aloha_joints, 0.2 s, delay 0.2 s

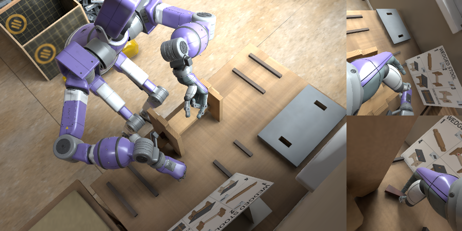R joints 107 61 -65 101 -113 63 -157, 609 -262 24, 0 0 -100, 96 27 0, 3, tips 15 32 124, 17 56 126, 7 44 69, -10 41 61. L joints 135 7 -59 85 64 -96 155, 602 -121 300, 36 -81 -47, -49 -59 64, 17, tips 16 -25 125, 16 -70 126, 6 -43 74, -10 -40 66. Torso joints 245. Base. Camera 965 -508 1332, -36 29 -89, 79 61 -12
[2.362, 0.130, -1.025, 1.485, 1.116, -1.673, 2.704, 0.18, 0.016, -0.025, 0.125, 0.016, -0.070, 0.126, 0.006, -0.043, 0.074, -0.010, -0.040, 0.066, 1.859, 1.067, -1.139, 1.755, -1.964, 1.104, -2.733, 0.03, 0.015, 0.032, 0.124, 0.017, 0.056, 0.126, 0.007, 0.044, 0.069, -0.010, 0.041, 0.061, 0.245, 0.000, 0.000, 0.000]

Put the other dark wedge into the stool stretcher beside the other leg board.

[2.364, 0.129, -1.024, 1.484, 1.116, -1.674, 2.704, 0.18, 0.015, -0.025, 0.125, 0.015, -0.070, 0.125, 0.006, -0.043, 0.074, -0.010, -0.040, 0.066, 1.951, 1.158, -1.062, 1.848, -1.932, 1.114, -2.447, 0.00, 0.017, 0.048, 0.119, 0.019, 0.039, 0.119, 0.007, 0.044, 0.065, -0.010, 0.042, 0.057, 0.244, 0.000, 0.000, 0.000]
